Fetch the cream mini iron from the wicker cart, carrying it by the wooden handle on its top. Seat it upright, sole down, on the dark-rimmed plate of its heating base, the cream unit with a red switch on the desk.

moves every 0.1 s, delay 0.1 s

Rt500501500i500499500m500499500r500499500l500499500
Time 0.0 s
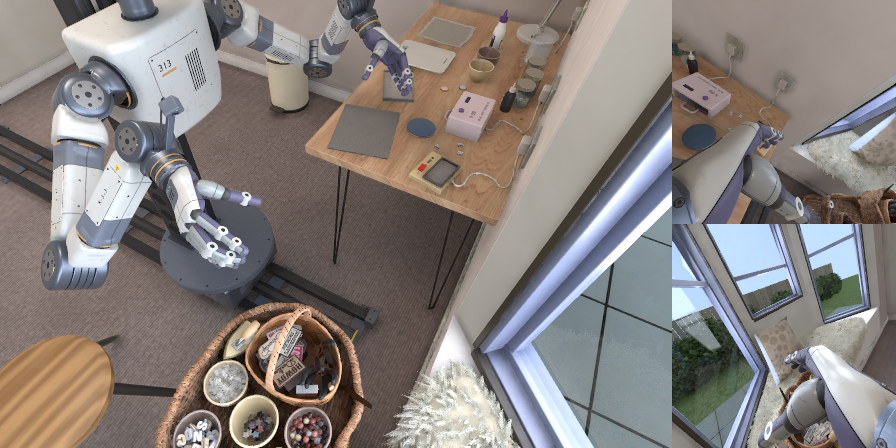C552 R467621346588546489496485401096t515488623i521606624m504606625r487607622l472604602e373664352 L532638471488549414406467494096t515512623i521394624m504394625r487393622l472396602e485672555

R499502499499498502500t500512501i500488501m500488500r500488500l500491505
R498505498497496504500t500511501i500487501l500492504
R497509496495493507500t500514501i500487501m500488500r500489500
R497511496493491510500t500513500i500488500m500488500r500489500l501490504
R496513495492490511500t500511500i500490500m500488500r500488500
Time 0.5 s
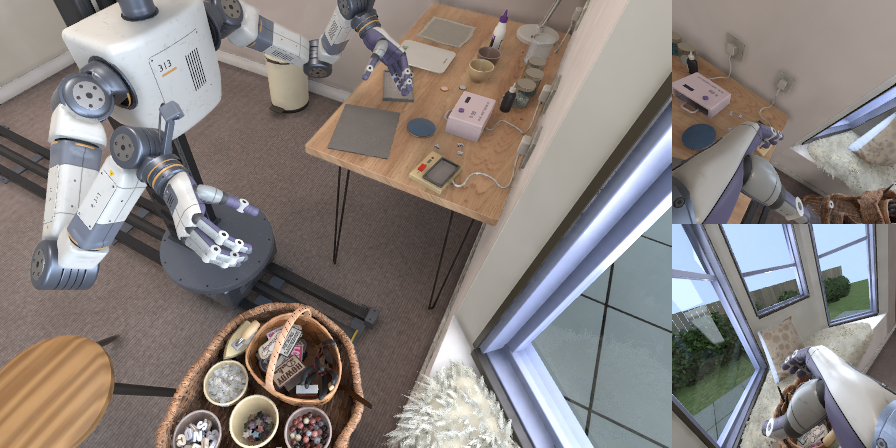C552 R466624345585552493504480402075t515502624i521591626m504593625r488594622l472594608e369664352 L532638471488549413406467494096t515512623i521394624m504394625r487393622l472396602e485672555

R496513494492489512500t500506500i500498500m500498500r500493500l500495501
R496514494492489512500t501519498i500491499m500495499r500496500l500496500
R496514495492488512500t500507500i500496500m500498500
R496514495491488512500t501517498i500489499m500492499
R496513494491489512500t499491500i500503500m500499500r500499500
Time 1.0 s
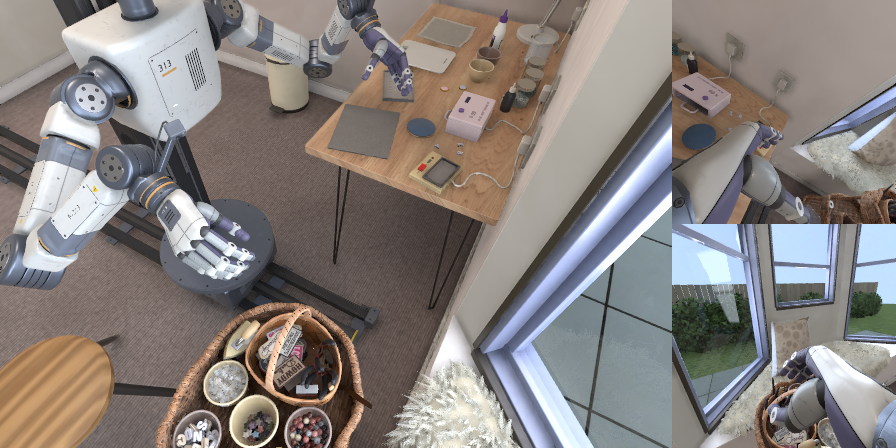C552 R463632342573569500529469410046t515520624i521579625m504583625r488584622l473585609e357658350 L532638471488549413406467494096t515512623i521394624m504394625r487393622l472396602e485672555

R497514494491489513500
R497514495492489513500t499488501
R497514495492488512500
R497513495492488512500
R496515494492489512500
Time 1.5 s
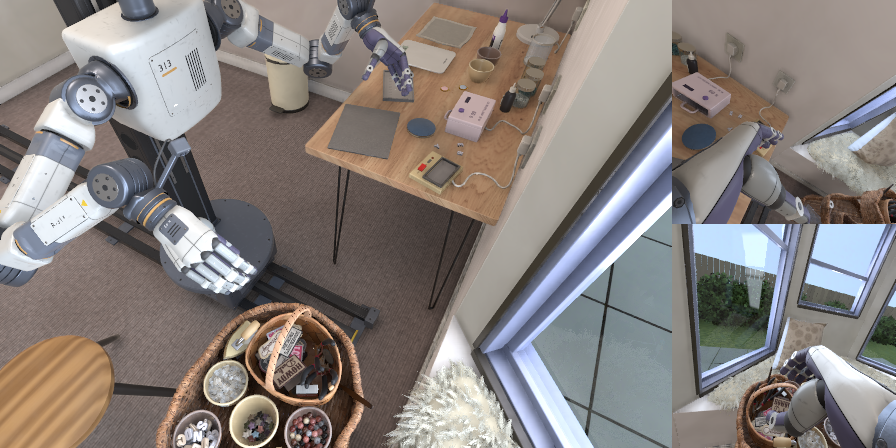C552 R461640339556583501554465424056t514511624i521582625m504582625r488583622l473585609e349651348 L532638471488549413406467494096t515512623i521394624m504394625r487393622l472396602e485672555

R495518493492490511500
R493525490493491510500e484487501
R491533487494492508500
R490535486495494506500
R491531487496495505500
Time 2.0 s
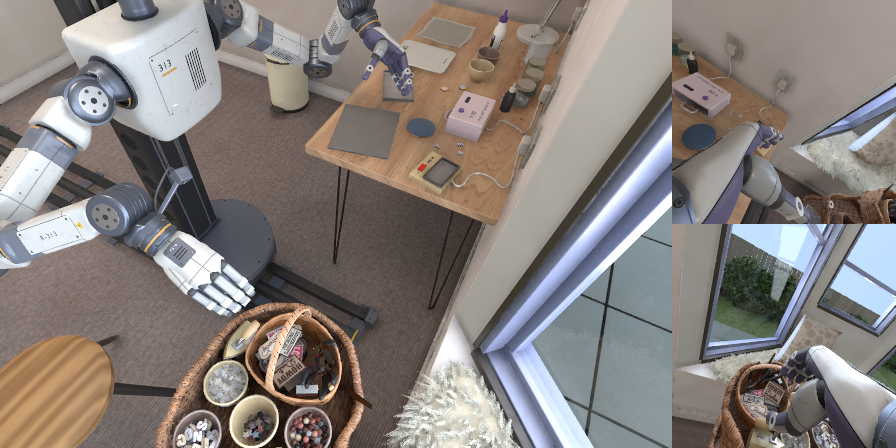C552 R457653334540592498572467439056t514511624i521582625m504582625r488583622l473585609e342644348 L532638471488549413406467494096t515512623i521394624m504394625r487393622l472396602e485672555

R493524489497496505500
R495517492498497503500
R497511495499498502500
hold
R500501499
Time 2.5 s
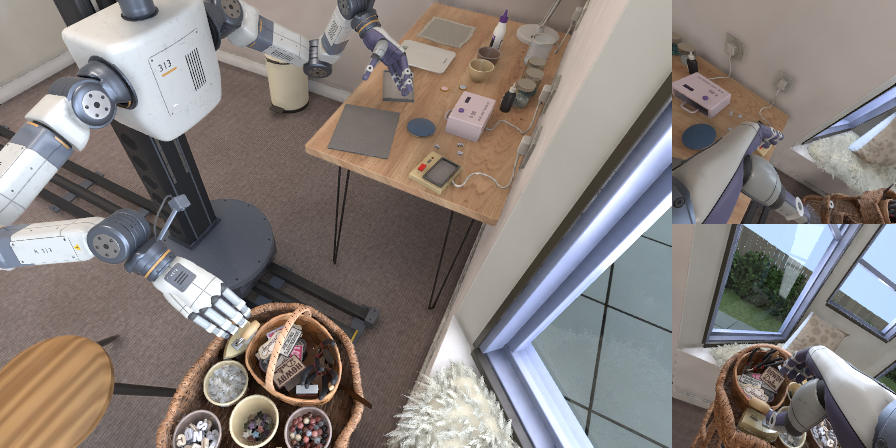C552 R454663330534594496578469445056t514511624i521582625m504582625r488583622l473585609e336641350 L532638471488549414406467494096t515512623i521394624m504394625r487393622l472396602e485672555

hold
hold
R501508500t501506500i500495500m500495500r500495500l500495500
R503516500500501500500
R504523500i500495500r500495500l500495500
R505526500t500504500i500495500m500496500r500495500l500495500
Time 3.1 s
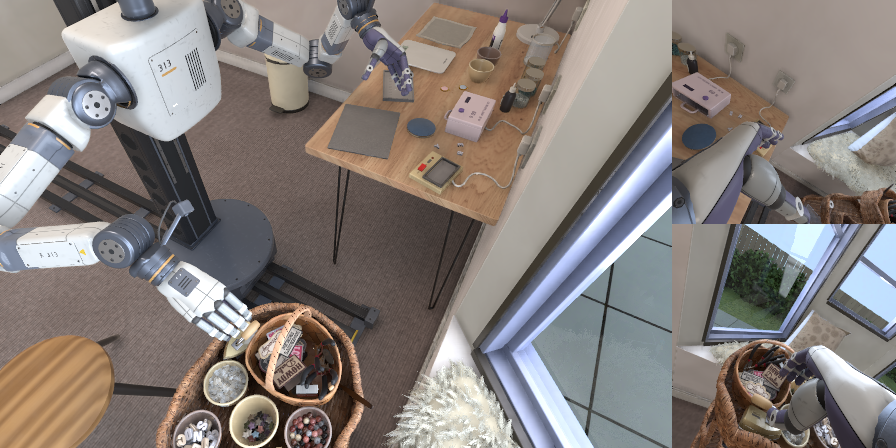C552 R454666329534594496577470444049t515515624i521578625m504579625r488579622l473581609e337643350 L532638471488549413406467494096t515512623i521394624m504394625r487393622l472396602e485672555

R505527500t500504500i500495500m500496500r500495500l500495500
R505524499t500504500i500495500m500496500r500495500l500495500
R505520499t500504500i500495500m500496500r500494500l500495500
R505517499t500504500i500496500m500496500r500495500l500495500
R504513499t500504500i500496500m500496500r500495500l500495500
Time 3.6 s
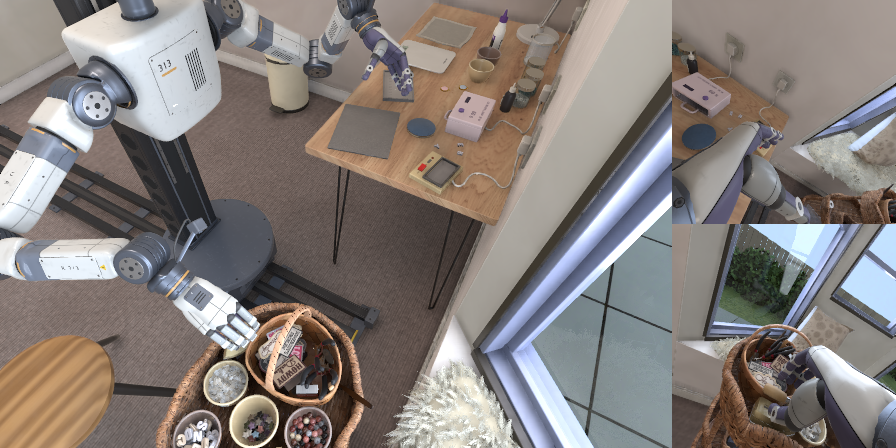C552 R457680329534594496577470444035t515521624i521570625m504572625r488571622l473573609e339651352 L532638471488549414406467494096t515512623i521394624m504394625r487393622l472396602e485672555

R503509500t500504500i500496500m500496500r500494500l500495500
R501505500t500505500i500496500m500496500r500494500l500495500
Rt500505500i500496500m500496500r500494500l500495500
Rt499505500i500496500m500496500r500494500l500495500
Rt499505500i500495500m500496500r500494500l500495500
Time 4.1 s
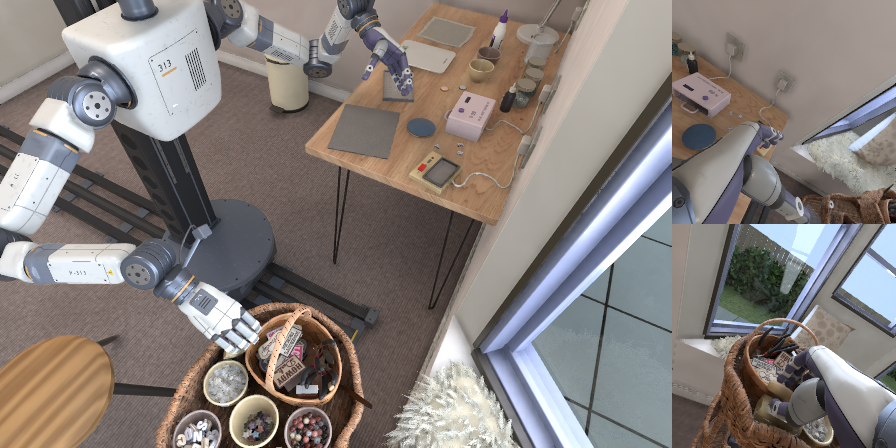C552 R458683329534594496577469444023t516528625i521565625m504566625r488562622l472565609e340654352 L532638471488549414406467494096t515512623i521394624m504394625r487393622l472396602e485672555

Rt500505500i500501500m500496500r500494500l500495500
Rt500505500m500496500r500494500l500495500
Rt500505500i500502500m500496500r500494500l500495500
Rt500500499m500496500r500500499l500495500
Rt500505498i500497499m500500499r500502499l500502500
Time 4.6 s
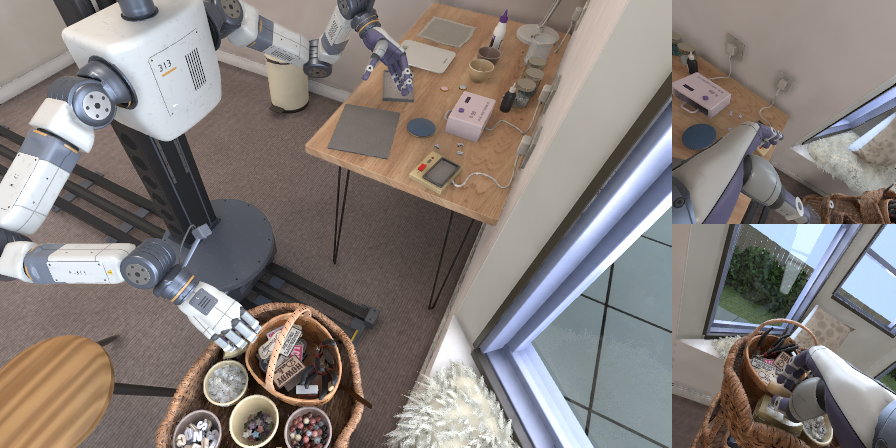C552 R458683329534594496577469444016t515532625i521565625m504561625r487555623l472558609e340654352 L532638471488549414406467494096t515512623i521394624m504394625r487393622l472396602e485672555

Rt501512496i500494498m500499499
Rt502519494i500491497m500498498
Rm500495498r500499499
Rt501515495r500497499
R500497500
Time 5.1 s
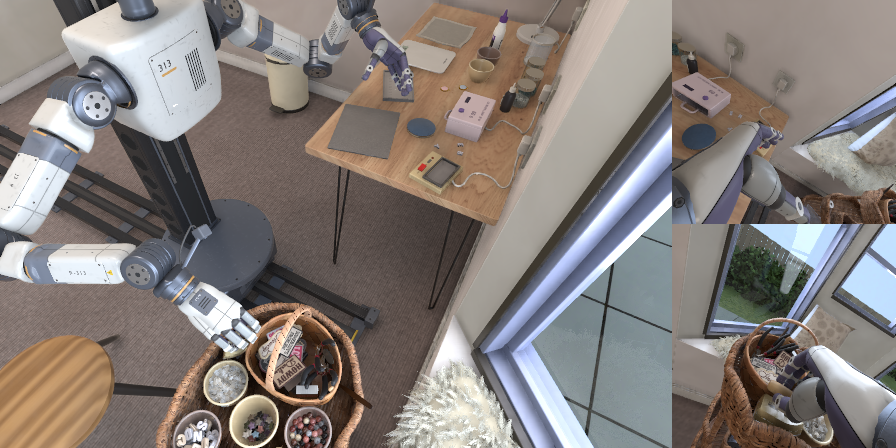C552 R458683329534594496577470444012t515535624i521563625m504562625r487558622l472560609e340654352 L532638471488549414406467494096t515512623i521394624m504394625r487393622l472396602e485672555

R499494501500498499500i499492498
R498490500500496499500r501499499
R498488499500495500500
R498487498500495500500
R497486498500495500500
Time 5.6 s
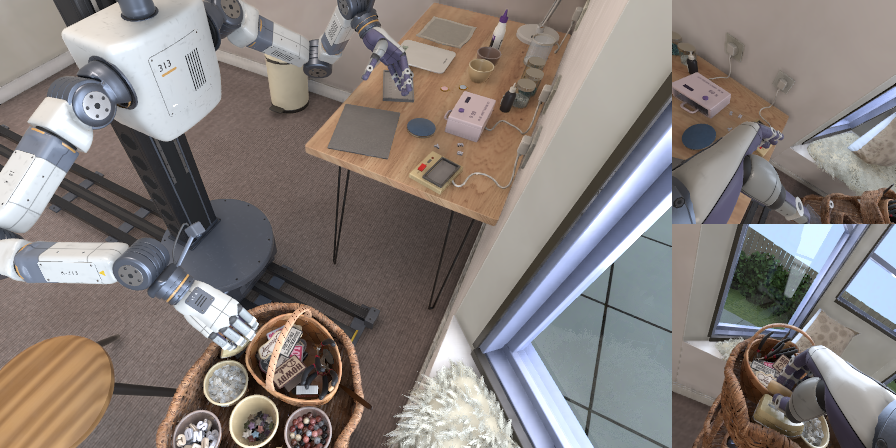C552 R458679329535594498580469448012t515535624i521563625m504562625r488557621l472560609e339651351 L532638471488549414406467494096t515512623i521394624m504394625r487393622l472396602e485672555

R497483498500496500500
R497478499
R498473502
R500467504499501500500
R504464511498503499500
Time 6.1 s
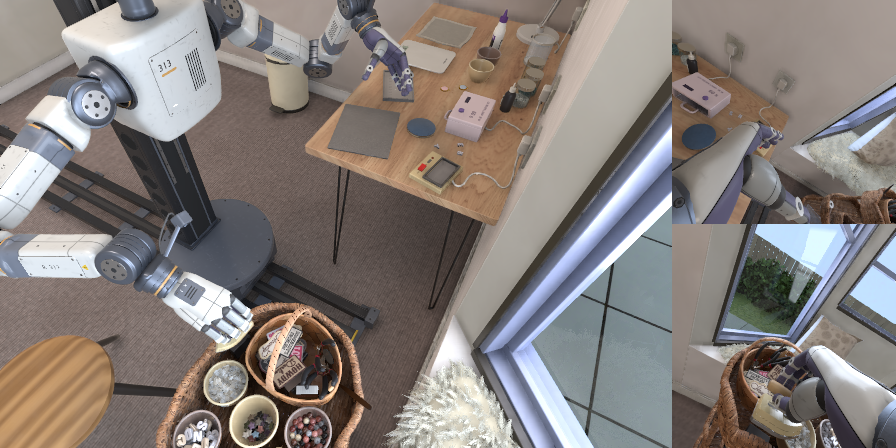C552 R456669329535594499582469452012t515535624i521563625m504562625r488557621l472560609e337643350 L532638471488549414406467494096t515512623i521394624m504394625r487393622l472396602e485672555

R511464520497505498500
R520473529497508498500
R527485536496511497500
R534496539495513496500
R538502539494513495500
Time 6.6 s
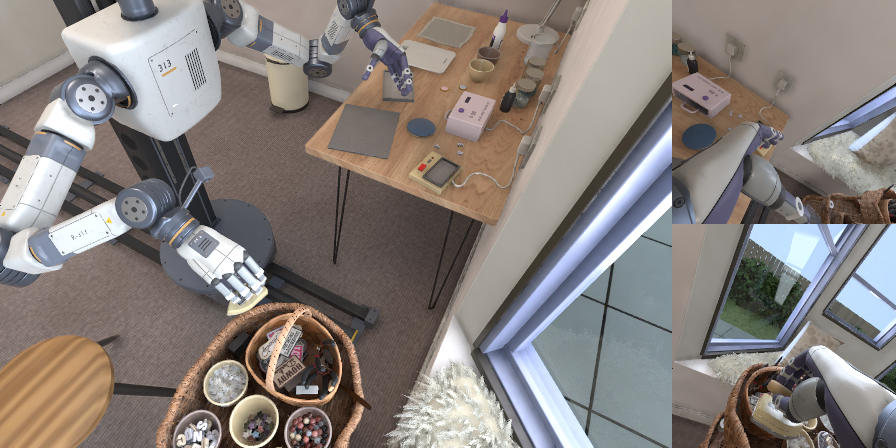C552 R465655342538592489573463443012t515535624i521563625m504562625r488557621l472560609e350651348 L532638471488549414406467494096t515512623i521394624m504394625r487393622l472396602e485672555

R542506536494513496500
R545510531494512496500
R548513525494513496500
R549516520494514495500e561519527
R550518515493515495500e556513528
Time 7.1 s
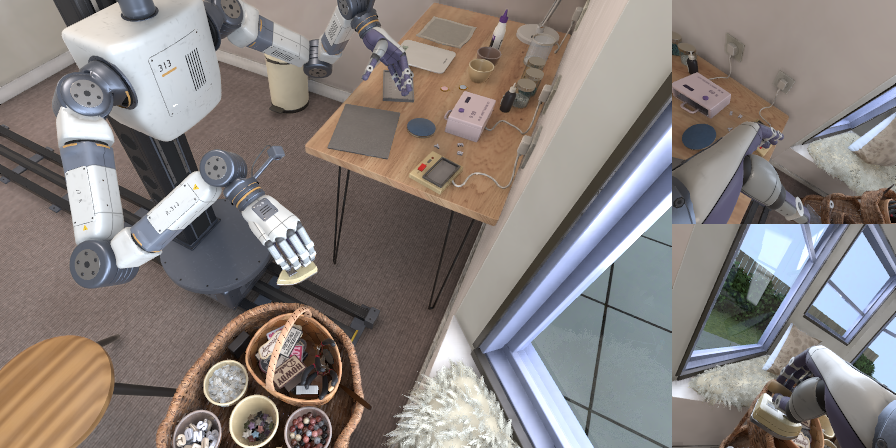C552 R486659357541587473557452433012t515535624i521563625m504562625r488557621l472560609e385669357 L532638471488549414406467494096t515512623i521394624m504394625r487393622l472396602e485672555

R551520511493515495500
R550520508493515495500
R547520505494513495500r499500500
R543519502494512496500
R538518499495510497500e534494526
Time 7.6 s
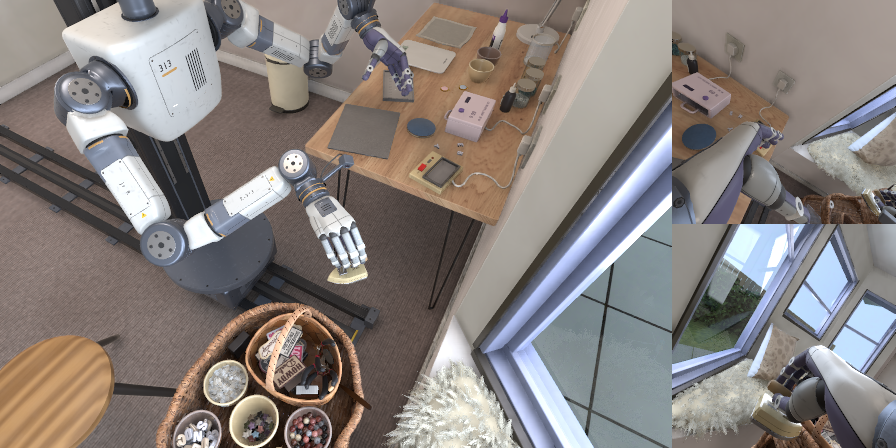C552 R514670362538579451532440427012t515535624i521563625m504562625r487557621l472560609e411674374 L533638471488549414406467494096t515512623i521394624m504394625r487393622l472396602e485672555

R532515499496508497500e529491522
R526513498497507497500
R517508499498505498500
R507503499
hold
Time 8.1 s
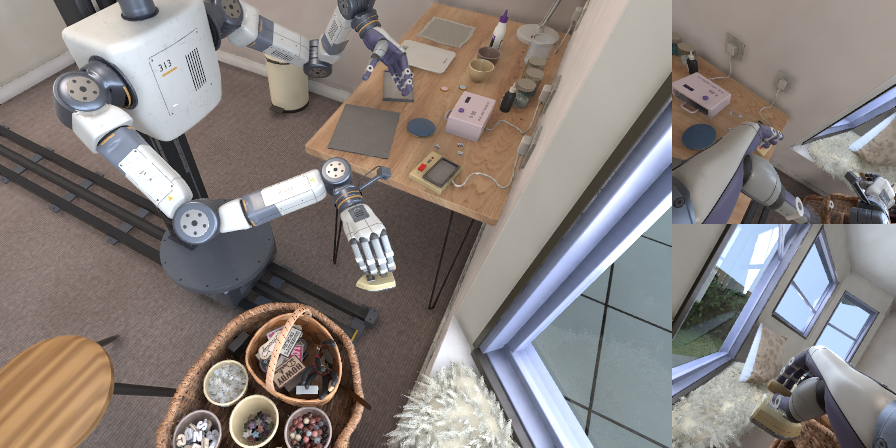C552 R528676362534574442519434427012t515535624i521563625m504562625r487557621l472560609e426671386 L533638471488549414406467494096t515512623i521394624m504394625r487393622l472396602e485672555

hold
hold
B500500501
R500500500t500514495i500491497m501495498r501499500 B501500507
B502500519
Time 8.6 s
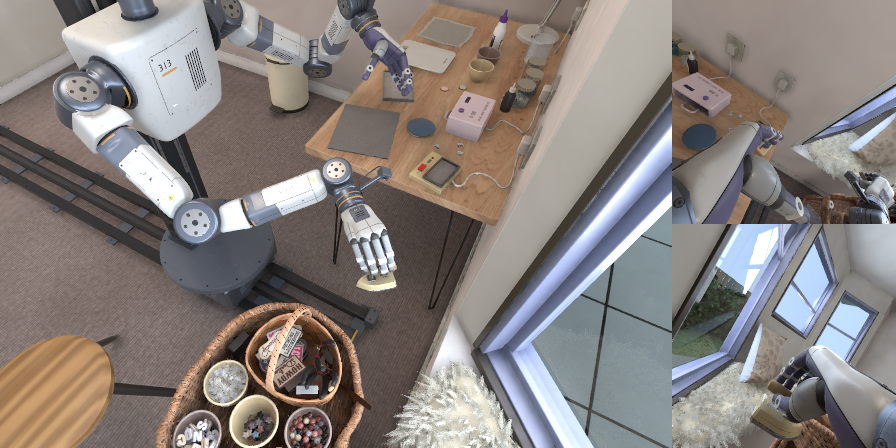C552 R528676362534574442520434427012t515535624i521563625m504562625r487557621l472560609e426671386 L533638472489549413406467494096t515512623i521394624m504394625r487393622l472396602e485672556

B504500532
B505500545
B506500555
B507499564
B508498570
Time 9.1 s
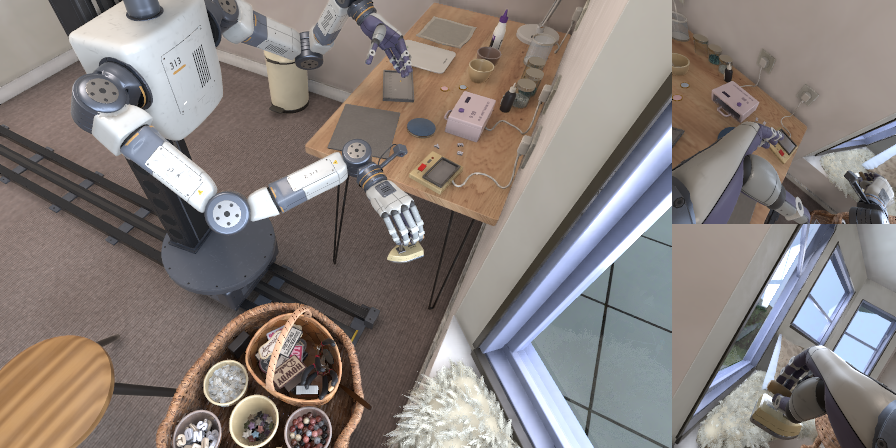C552 R547676385543574448531434431012t515535624i521562625m505561625r488557621l472560609e441671392 L535638494502549413408467479096t515512623i521394624m504394625r487393622l472396602e477672568

B509499575
B509499576
B508497574
B507497571
B506497563
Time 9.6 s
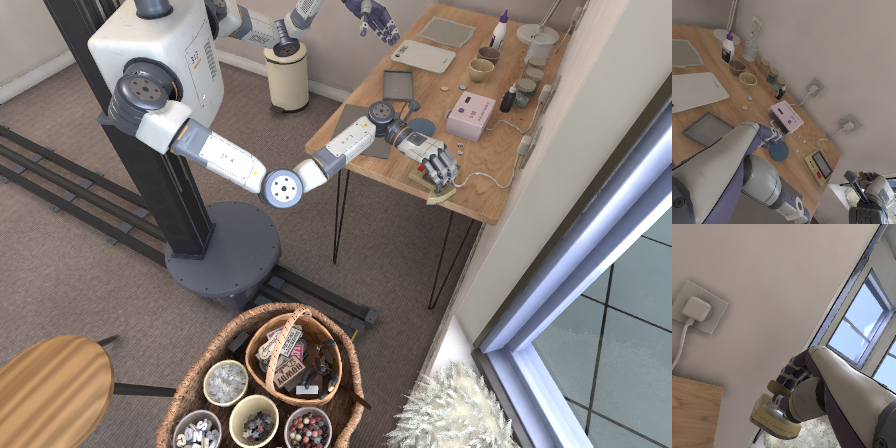C552 R572676433555574462549434442012t515535624i521562625m505561625r488557621l472560609e467670410 L530638534526549417417467455096t515512623i521394624m504394625r487393622l472396602e454672588

B505497554
B505498543
B503499531
B501499518
hold
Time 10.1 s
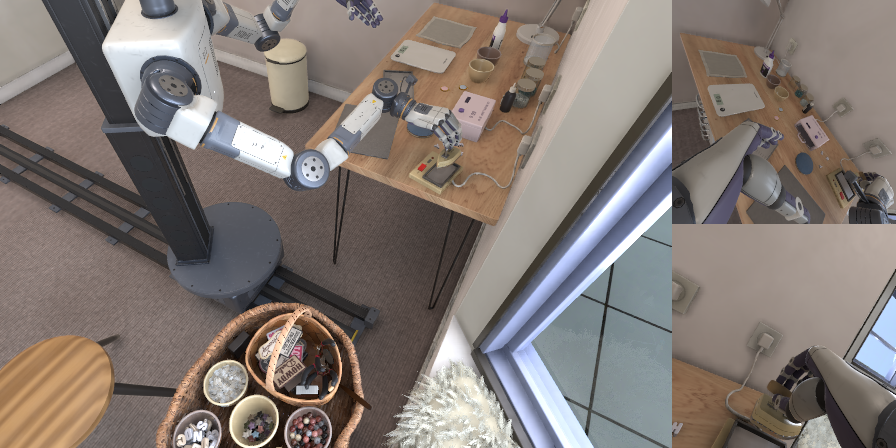C552 R580676462561574471557434451012t515535624i521562625m505561625r488557621l472560609e482670425 L522638556539549422426467442096t515512623i521394624m504394625r487393622l472396602e435672598

hold
hold
hold
hold
hold
R500505499500499502500
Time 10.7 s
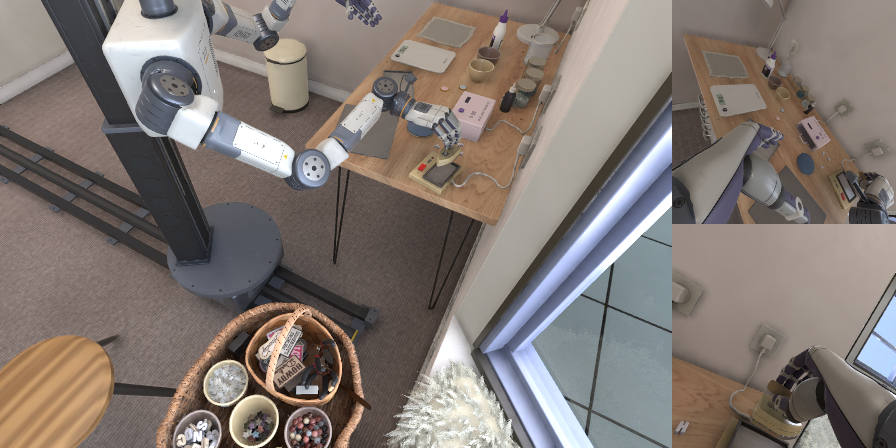C552 R580676464561574472558434452012t515535624i521562625m505561625r488557621l472560609e483671426 L521638557540549423426467441096t515512623i521394624m504394625r487393622l472396602e434672598

R501512499500497504500
R501516499500497504500
R501516499500498503500
R501515499
R500512500
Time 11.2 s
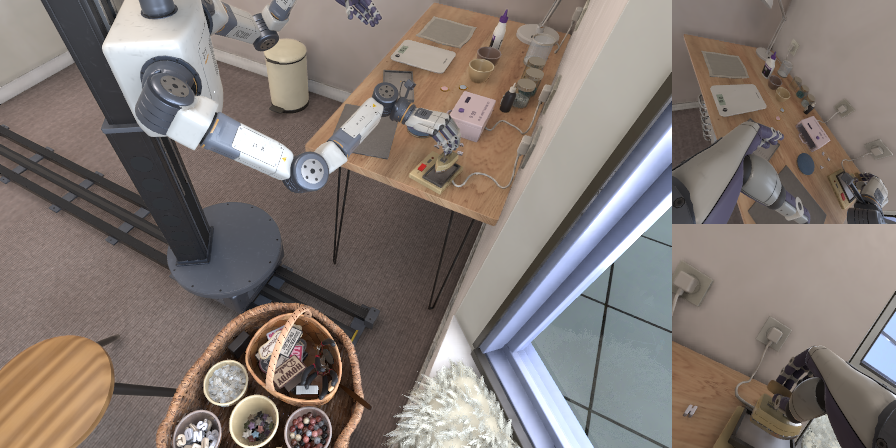C552 R580681464559577474562437454012t515535624i521562625m505561625r488557621l472560609e482672425 L521638557540549423426467441096t515512623i521394624m504394625r487393622l472396602e434672598

R499511500
R500509500
R500507500
R500505501
R499504500
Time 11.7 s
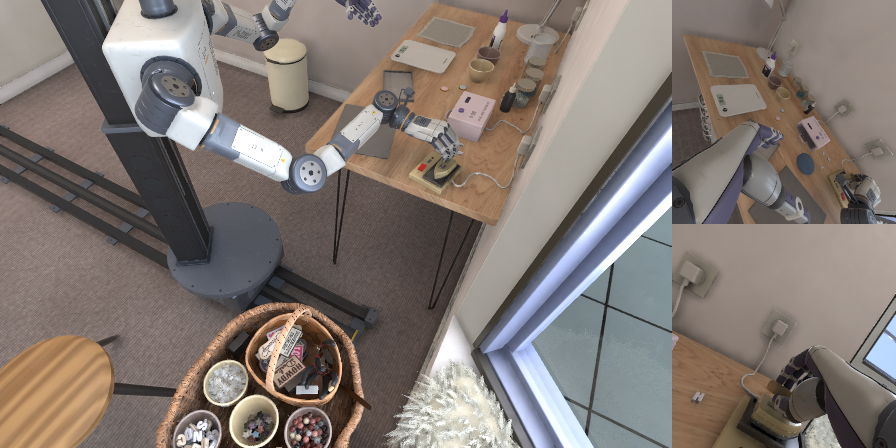C552 R580688464558577475563438454012t515535624i521562625m505561625r488557621l472560609e480674425 L521638557540549423426467441096t515512623i521394624m504394625r487393622l472396602e434672598

R500503500
R500502500
hold
hold
Rt500507498i500496499m500497499
R500500500t500499500i500499500m500499500r500499500
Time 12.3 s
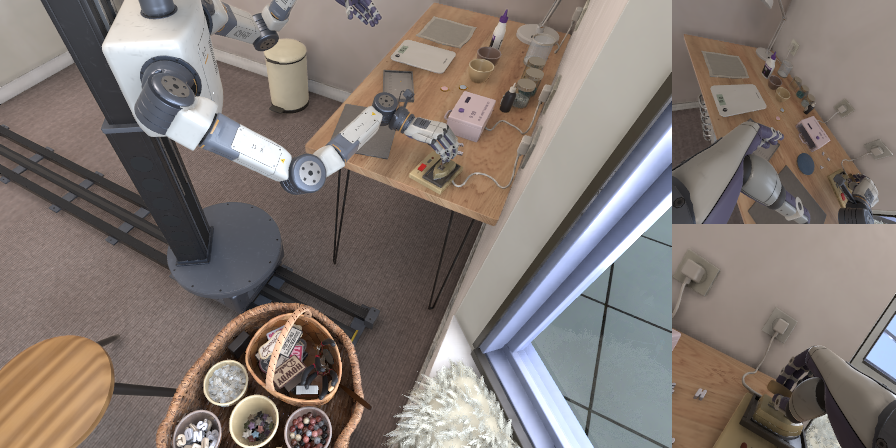C552 R580689464558577474563437454012t515535624i521562625m505562625r488557621l472560609e480674426 L521638557540549423426467441096t515512623i521394624m504394625r487393622l472396602e434672598

Rt500498500i500502500m500502500r500502500l500502500
R500499500t500496500i500504500m500504500r500505500l500505500
R498496500t500488500i500511500m500510500r500514500l499513500
R497493501t500476500i500522500m500516500r500525500l500520501
R494489502t500479500i500517500m500516500l500517500
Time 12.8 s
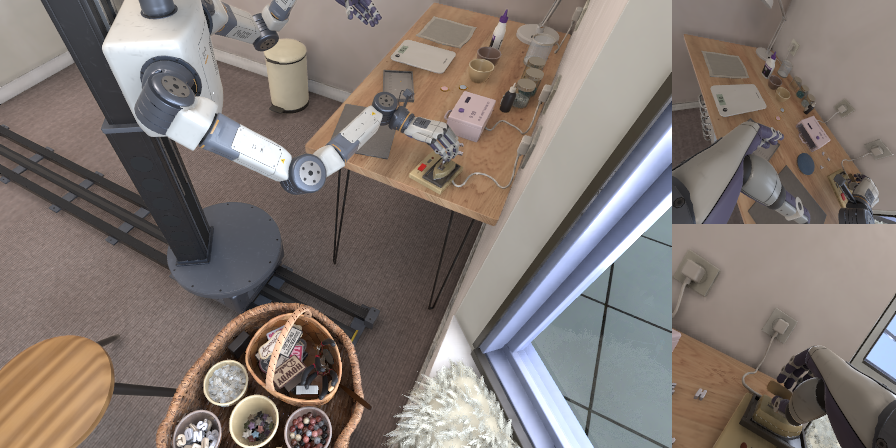C552 R580689464558577475563438454022t515530624i521567625m505566625r488563621l472566609e480674426 L521638557540549423426467441096t515512623i521394624m504394625r487393622l472396602e434672598

R492484504t500487500m500513500r500513500l502511499
R489478506r500505500l501507499e503496497
R486473508e504494498
R483470510e504495500
R481469511e504495503
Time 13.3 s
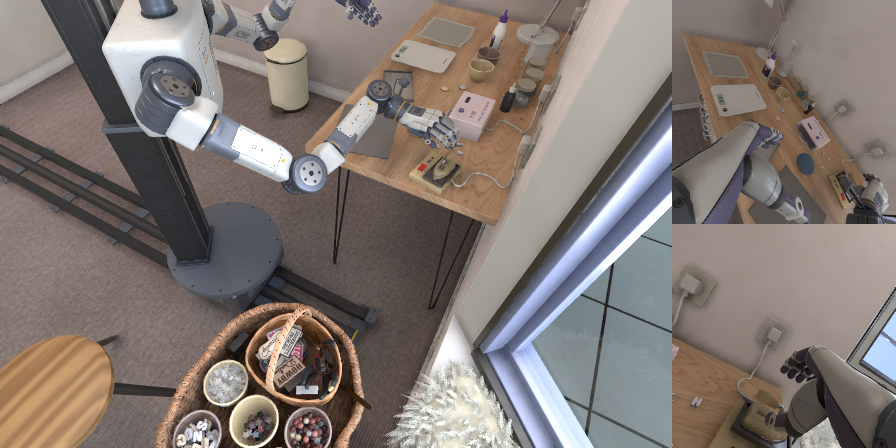C552 R575679466558577475563437454060t515509624i521584625m504584625r488584621l473587609e481673424 L521638557540549423426467441096t515512623i521394624m504394625r487393622l472396602e434672598

R481470511
R483473511
R486477509
R488481507
R491485506
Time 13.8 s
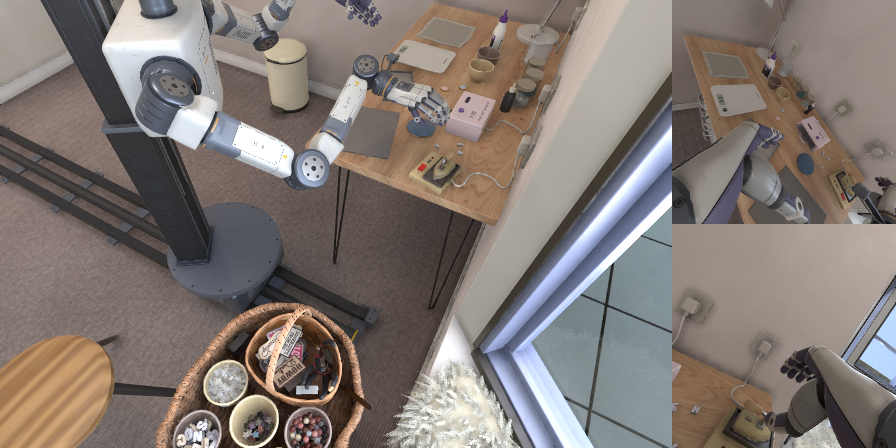C552 R566666471558577475563437454060t515509624i521584625m504584625r488585621l473587609e483671427 L521638557540549423426467441096t515512623i521394624m504394625r487393622l472396602e434672598

R493489505
R496493502
hold
R500500500
hold
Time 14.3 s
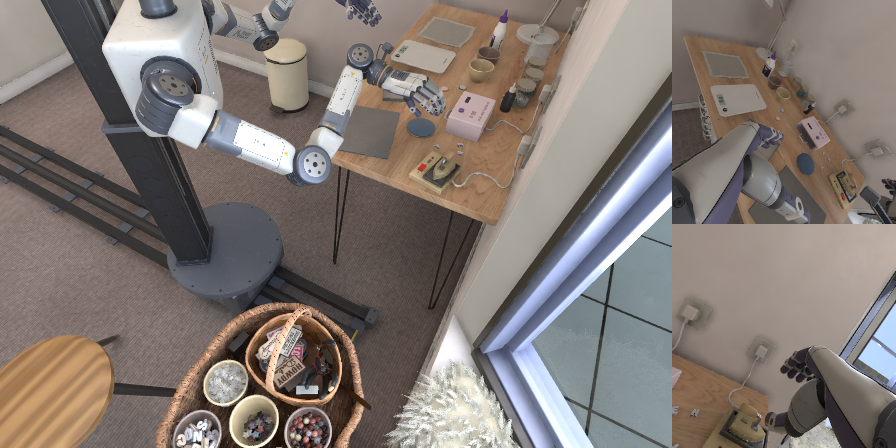C552 R563660473558577475563437454060t515509624i521584625m504584625r488585621l473587609e483669428 L521638557540549423426467441096t515512623i521394624m504394625r487393622l472396602e434672598

hold
hold
hold
hold
hold
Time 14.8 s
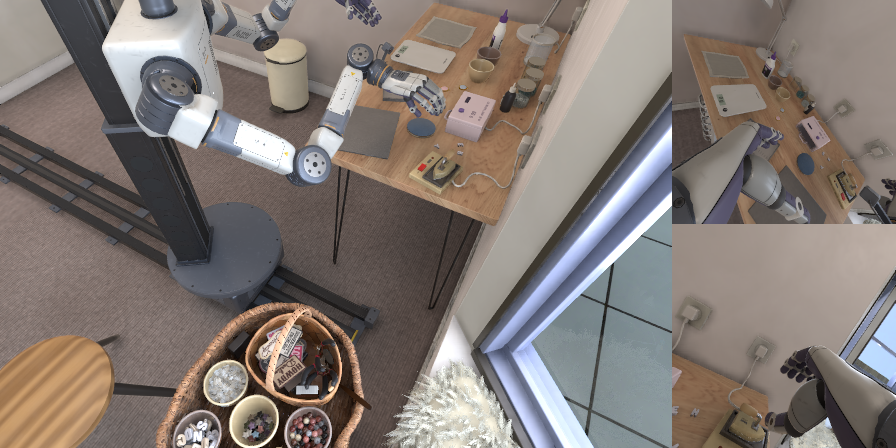C552 R563660473558577475563437454060t515509624i521584625m504584625r488585621l473587609e483670428 L521638557540549423426467441096t515512623i521394624m504394625r487393622l472396602e434672598

hold
hold
hold
hold
hold
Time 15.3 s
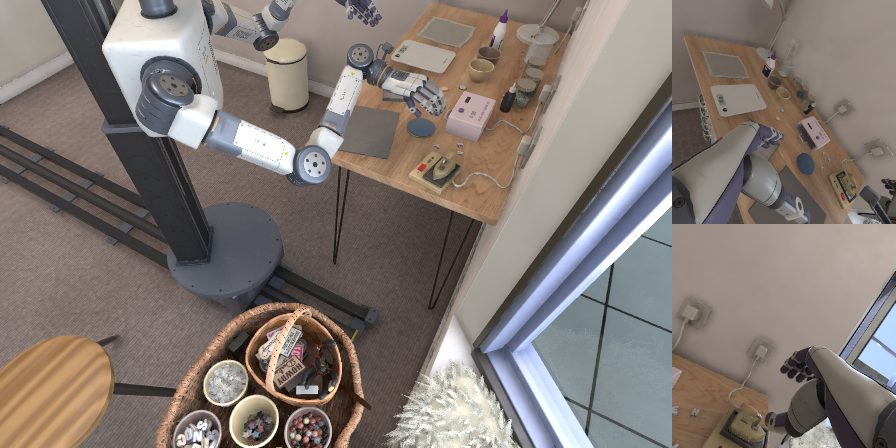C552 R563660473558577475563437454060t515509624i521584625m504584625r488585621l473587609e483670428 L521638557540549423426467441096t515512623i521394624m504394625r487393622l472396602e434672598

done
